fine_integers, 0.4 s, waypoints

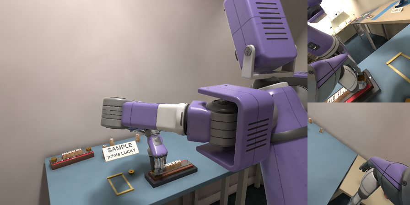R 450 -351 184, 0 0 -100, 100 0 0, 96, tips 15 -12 123, 21 106 124, 4 106 125, -13 107 122. L 402 197 52, 0 0 -100, 100 -8 0, 15, tips 22 -30 124, 23 -64 126, 6 -56 124, -11 -44 55. Base. Camera -281 579 561, 84 -47 -27, -49 -87 -1
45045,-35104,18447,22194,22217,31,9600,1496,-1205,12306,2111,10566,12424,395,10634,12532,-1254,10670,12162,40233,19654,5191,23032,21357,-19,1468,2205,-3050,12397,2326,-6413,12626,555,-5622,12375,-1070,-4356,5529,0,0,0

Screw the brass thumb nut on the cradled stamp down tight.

45026,-35058,18447,22206,22224,3,9600,1492,-1201,12307,2112,10562,12425,393,10631,12533,-1256,10666,12164,40196,19898,5270,23365,21048,36,30,1269,-5574,11455,2078,-4266,11912,598,-5063,12233,-1077,-4367,5530,-1,5,1
